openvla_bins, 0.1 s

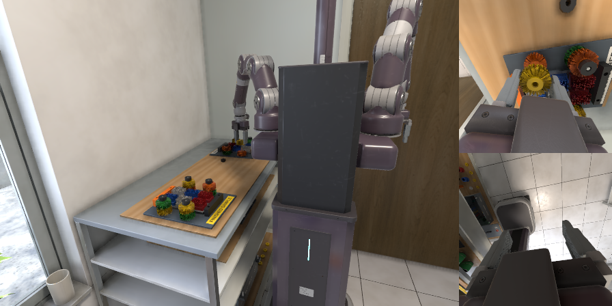R 690 -61 1036, 5 95 31, 92 7 -38, 94. L 69 -70 1435, 6 95 31, -75 -16 64, 54. Base. Camera 494, -5 -95 -31

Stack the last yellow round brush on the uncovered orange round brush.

128 128 128 128 128 128 255 128 131 129 128 128 128 131 128 128 128
